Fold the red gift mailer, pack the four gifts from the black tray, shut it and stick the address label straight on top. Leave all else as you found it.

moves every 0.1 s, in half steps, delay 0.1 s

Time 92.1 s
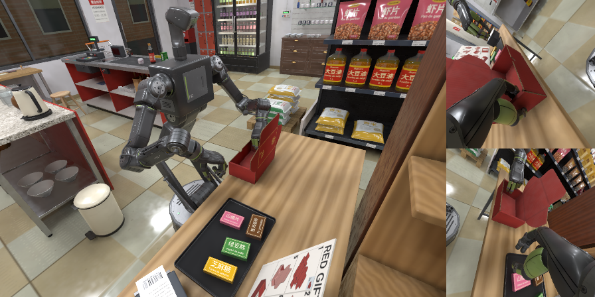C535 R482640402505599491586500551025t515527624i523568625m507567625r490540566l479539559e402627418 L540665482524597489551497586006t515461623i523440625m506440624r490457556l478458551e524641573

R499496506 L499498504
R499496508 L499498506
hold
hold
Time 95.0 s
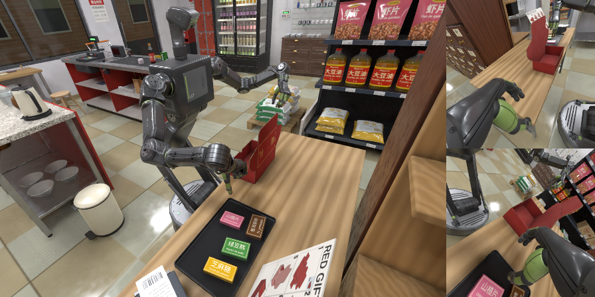C535 R500644394509599496535500594068t515505624i524588625m507589625r490540566l479539559e430613408 L571632551460591487471501596045t515483624i523424626m506424625r490460566l478461560e527622612

hold
hold
R496498499 L496498499
hold
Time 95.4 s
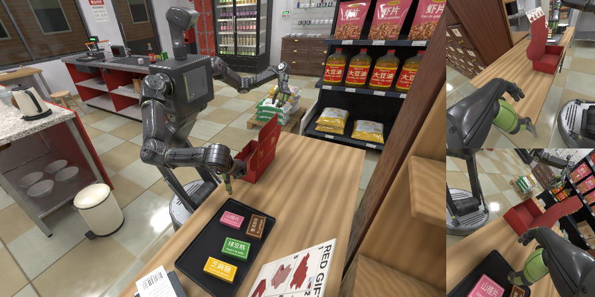C535 R500644394509599496534500594068t515505624i524588625m507589625r490540566l479539559e430613408 L571632551460591488471500596045t515483624i523424626m506424625r490460566l478461560e527621612

hold
hold
B502497500
B507488501
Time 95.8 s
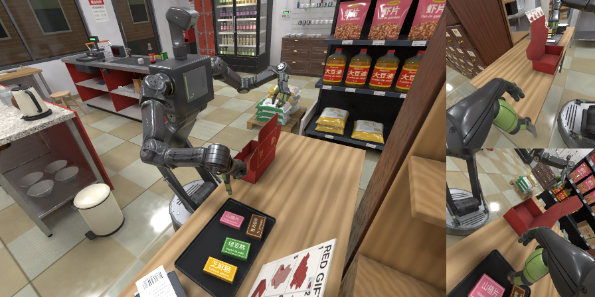C535 R499644393509599496535500594068t515505624i524588625m507589625r490540566l479539559e429613408 L571632550460591488471500596045t515483624i523424626m506424625r490460566l478461560e527622612

B515476502
L495496489502500500500 B522465502
B528457502
B531452503
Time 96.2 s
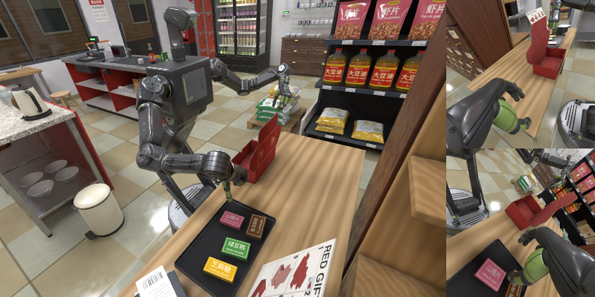C535 R499643380510599496534501594068t515505624i524588625m507589625r490540566l479539559e429613397 L570632538460591487471500596045t515483624i523424626m506424625r490460566l478461560e526622601

B531451503
B529454503
B525460502
B520469502
